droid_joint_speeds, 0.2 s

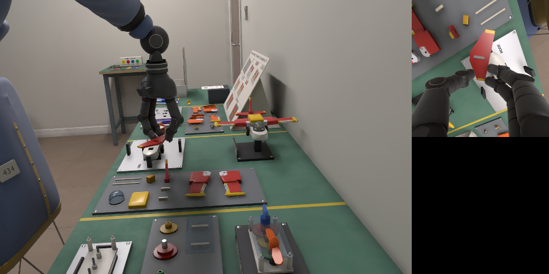R joints 141 13 -108 116 -60 42 47, 543 97 96, -2 1 -100, -87 49 2, 22, tips 0 -23 176, 15 23 178, -15 21 177. Torso joints 340. Base. Camera 728 -858 398, -6 95 -32, 100 4 -6

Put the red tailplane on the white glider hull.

[-0.13, -0.33, 0.23, -0.25, -0.09, -0.04, 1.15, 0.95, 0.000, 0.000, 0.000, 0.000, 0.000, 0.000, 0.000, 0.000, 0.000, -0.002, 0.000, 0.000, 0.00]
